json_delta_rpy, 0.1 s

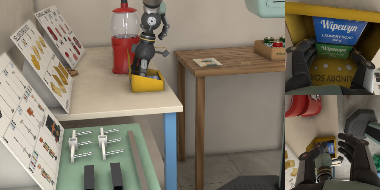R 480 -133 178, 3 1 -100, -99 -12 -3, 29, tips 0 -24 145, 23 23 146, 0 23 147, -23 23 146. L 543 1 31, 22 2 -97, -13 99 -1, 87, tips 0 56 145, 23 -49 147, 0 -49 147, -23 -49 147. Base. Camera 456 1525 460, 5 -95 -31, -100 -4 -3

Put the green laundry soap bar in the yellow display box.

{"left": {"position": {"x": -0.1, "y": -0.1, "z": -1.8}, "grip": 0.57}}
